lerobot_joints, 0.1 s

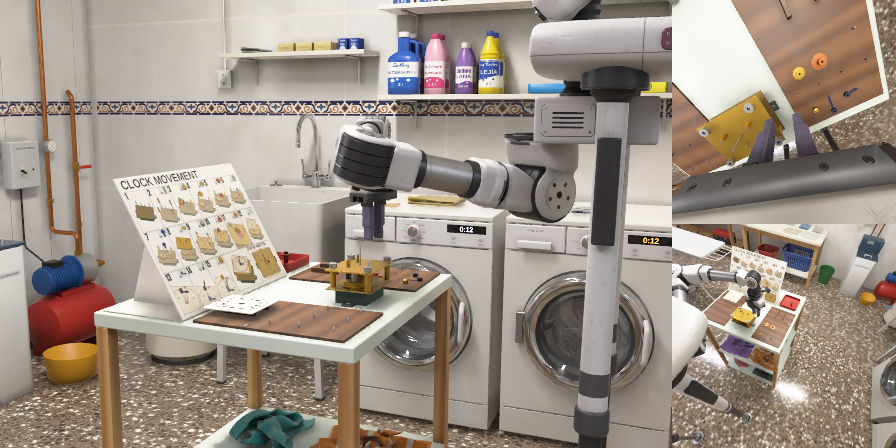R joints -49 100 78 126 74 94 119, 602 -101 119, -1 0 -100, -30 -95 0, 25. Torso joints 623. Base. Camera 53 1456 403, 37 -91 -16, -93 -38 0
{"j1.pos": -48.8, "j2.pos": 100.3, "j3.pos": 77.6, "j4.pos": 125.7, "j5.pos": 74.2, "j6.pos": 94.1, "j7.pos": 119.1, "grip.pos": 23, "t1.pos": 622.5, "forward.pos": 0.0, "left.pos": 0.0, "turn_left.pos": 0.0}

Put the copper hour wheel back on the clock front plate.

{"j1.pos": -39.6, "j2.pos": 98.6, "j3.pos": 83.4, "j4.pos": 121.5, "j5.pos": 79.0, "j6.pos": 91.1, "j7.pos": 119.2, "grip.pos": 23, "t1.pos": 622.4, "forward.pos": 0.0, "left.pos": -0.2, "turn_left.pos": 0.0}
